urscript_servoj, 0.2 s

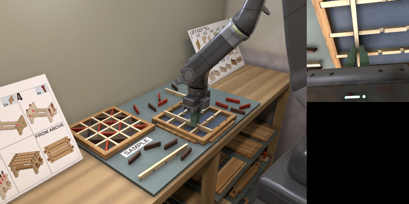R joints -20 34 105 0 41 14, 455 78 43, 0 0 -100, 11 -99 0, 7. Torso joints 487. Base. Camera -85 767 575, 66 -59 -46, -67 -74 -1
servoj([-0.3571, 0.5937, 1.8342, 0.0018, 0.7157, 0.2482])
rq_move(238)
set_torso([0.487])
set_base([0.000, 0.000, 0.0000])

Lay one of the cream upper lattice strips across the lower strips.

servoj([-0.3609, 0.6071, 1.8387, 0.0002, 0.6980, 0.2541])
rq_move(255)
set_base([0.000, 0.000, -0.0001])
